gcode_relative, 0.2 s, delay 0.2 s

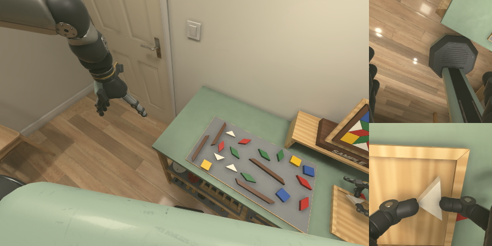R 339 -664 46, 0 0 -100, 97 -26 0, 22, tips 0 -22 129, 23 86 142, 0 18 131, -23 86 142. L 426 286 321, 0 0 -100, 0 -100 0, 126, tips 0 76 145, 23 -74 147, 0 -74 147, -23 -74 147. Base. Camera 125 11 731, 57 10 -82, 17 -99 0

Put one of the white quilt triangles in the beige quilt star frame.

T1 G91 G1 X-5.6 Y-12.0 Z-0.3 A-0.3 B-0.1 C-1.6 S7.4
